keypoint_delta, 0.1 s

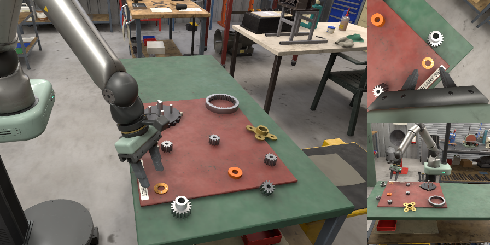R -61 474 503, 29 94 -15, -46 0 -89, 54. Camera 525, 2 54 84, 100 -4 0

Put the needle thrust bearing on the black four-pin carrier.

R511500494503498500504498500
